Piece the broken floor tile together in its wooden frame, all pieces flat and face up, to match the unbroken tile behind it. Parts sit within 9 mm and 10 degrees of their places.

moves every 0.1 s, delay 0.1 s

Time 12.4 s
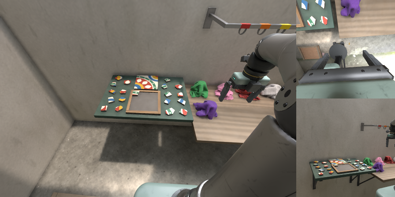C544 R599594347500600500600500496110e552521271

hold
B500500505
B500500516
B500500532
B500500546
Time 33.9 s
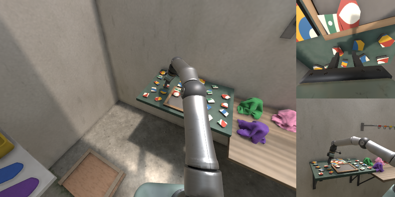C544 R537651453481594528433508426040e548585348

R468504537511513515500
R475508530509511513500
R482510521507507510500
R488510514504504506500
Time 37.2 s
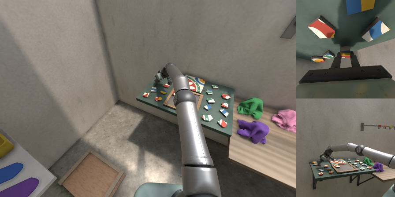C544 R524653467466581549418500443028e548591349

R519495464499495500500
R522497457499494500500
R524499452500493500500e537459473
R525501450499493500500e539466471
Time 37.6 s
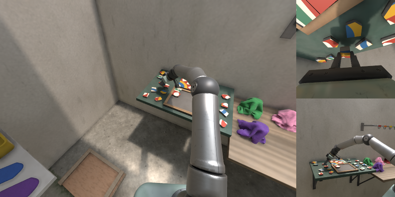C544 R534651449462581546423501436028e562569339

R526501450499493500500
R526501450499493500500
R526501449499493500500
R524501454499494501500
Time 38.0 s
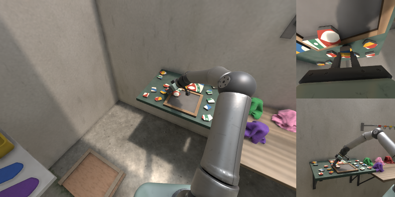C544 R546651427458581542430501428028e577557325

R521503460499494501500
R516504470499495500500
R510504481
R506508490500499500500
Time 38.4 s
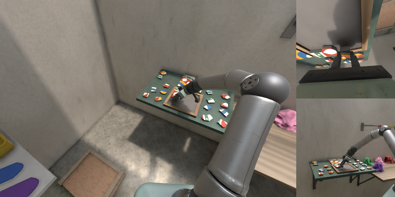C544 R553653413456581538435500424028e585553317

R503512496
R501513499
R499510501
R500506501
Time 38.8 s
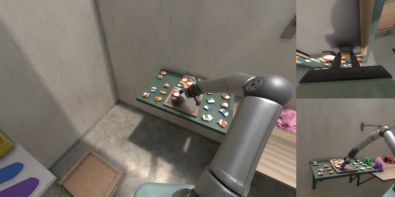C544 R553658412455581538435500424028e587555318

R500503500500500500511
R500502500
R500501500
hold
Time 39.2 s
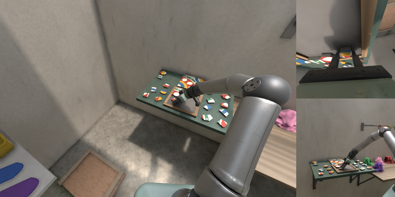C544 R554659412455581538435500424039e587556318

hold
hold
R500494500
R500489500500499499500
R500488500502494496500e498495496
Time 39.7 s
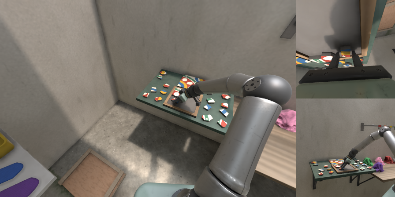C544 R554656412456581538436501423039e586555317

R499490500504488492500
R500490500508478487500
R499488501510468482500
R500490501511464479500
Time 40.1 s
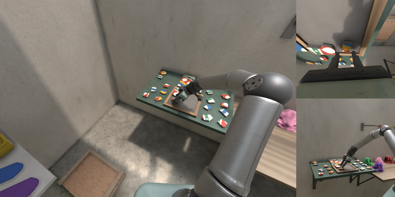C544 R553652412459584535459517410039e585553316

R499494500511462479500
R499497500509461481500
R500499500508461482500e500505505
R501501500508460482500
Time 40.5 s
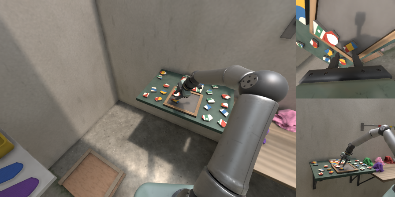C544 R553649412469592526531535412039e582553318

R501501499507460483500
R500502500505460484500
R500503499504459485500
R501503499503458486500e503510508
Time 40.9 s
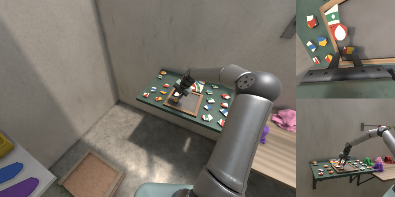C544 R554650412479596518584527452039e582555321

R501502499502458486500
R502503500501458487500
R501504499500457489500
R501504499499457490500e502513509
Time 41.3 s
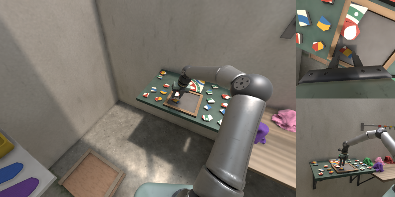C544 R554652412489599509598509516039e582560325

R501504499498458491500e501514510
R501504499497462492500e499512509
R501504499497469494500
R501503499498478496500
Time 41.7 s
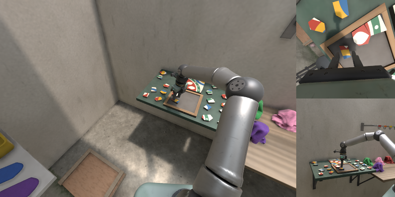C544 R555653411498600501575501567039e582565329

R500502500499486498500
R500500500499493499500
hold
hold
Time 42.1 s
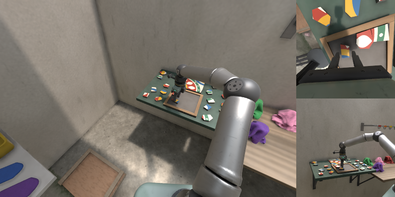C544 R555654411500600500565500576039e582566330

hold
R499505500500503500500
R498510500500505500500
R498511500
R500508500
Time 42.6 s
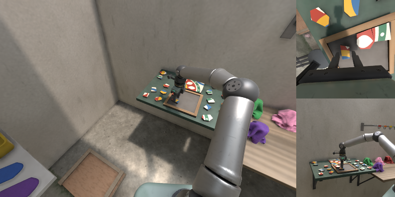C544 R554656411500600500568500573039e581567330

R501505500
R500503500500500500484
hold
hold
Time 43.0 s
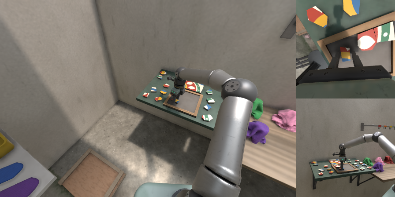C544 R554658411500600500568500573028e581568331

hold
R500499500500500500494
R500494500
R500488501500501500500
R499488502500507500500
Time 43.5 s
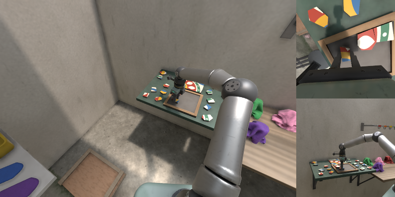C544 R554657411500600500568500573028e581567331

R498490503500514500500
R497490505500525499500e492496501
R495490507500534500500
R494494508500538500500
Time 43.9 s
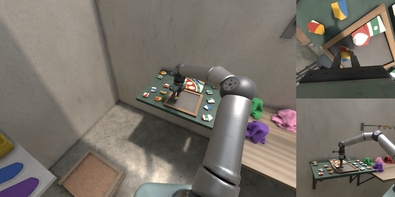C544 R553652413500600500587500550028e579565331

R495498508500540500500
R495500508501540500500
R495500509501539500500
R495501508500534500500e489503506
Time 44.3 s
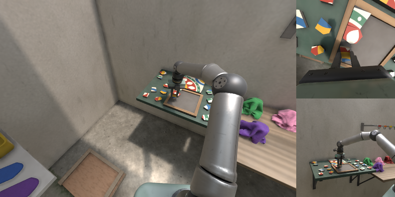C544 R551651417500600500599500484028e570564333

R496501506500529500500e493504505
R498501504500521500500e494502503
R498500503500513500500
R499501501500506500500
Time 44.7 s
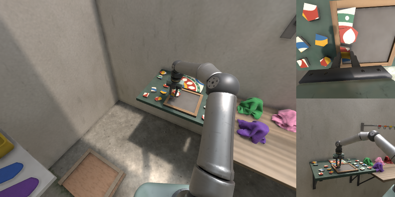C544 R549651419500600500589500454028e568565335

hold
hold
hold
R500503501
R500507501
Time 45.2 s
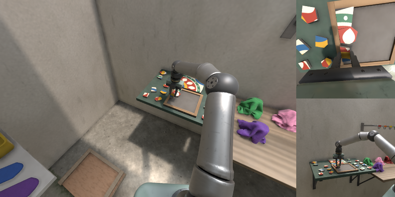C544 R549652419500600500587500451028e567565335

R500509501
R500508501
R501507501
R501505502
